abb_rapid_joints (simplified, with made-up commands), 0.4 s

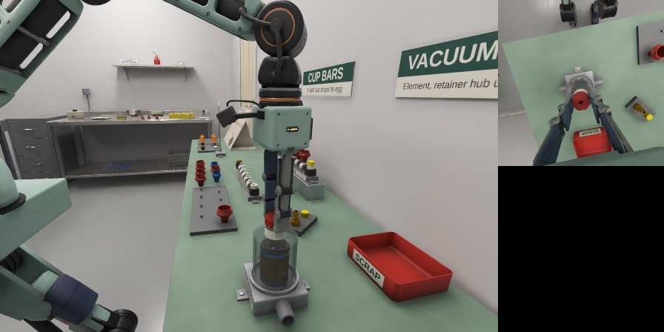R joints -11 39 -32 83 22 64 147, 583 -94 168, 0 0 -100, -15 99 0, 37. Torso joints 294. Camera 490 -461 366, 12 95 -29, 99 -12 0
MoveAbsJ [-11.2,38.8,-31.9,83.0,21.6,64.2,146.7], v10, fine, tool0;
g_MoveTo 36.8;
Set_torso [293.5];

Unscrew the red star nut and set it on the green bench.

MoveAbsJ [-4.4,36.6,-21.0,83.0,13.7,62.7,101.9], v150, fine, tool0;
g_MoveTo 25.3;
